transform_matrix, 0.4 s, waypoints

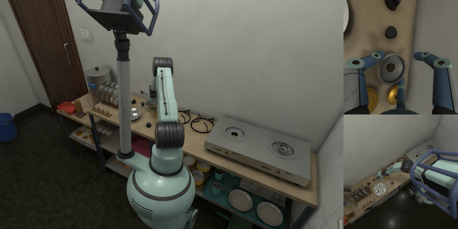R 505 493 69, 46 49 -74, 89 -32 33, 75, tips 0 -47 147, 35 20 146, -41 25 146. Base. Camera -596 -346 917, 70 41 -58, 51 -86 1
matrix: 0.075 0.886 0.458 0.505 0.810 -0.321 0.490 0.493 0.582 0.334 -0.742 0.069; gripper: 0.075; thumb: 0.000 -0.047 0.147; index: 0.035 0.020 0.146; middle: -0.041 0.025 0.146
base: 0.000 0.000 0.000

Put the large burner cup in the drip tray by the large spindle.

matrix: 0.074 0.886 0.458 0.505 0.810 -0.322 0.490 0.493 0.582 0.334 -0.742 0.078; gripper: 0.056; thumb: 0.000 -0.039 0.146; index: 0.031 0.018 0.145; middle: -0.033 0.017 0.146
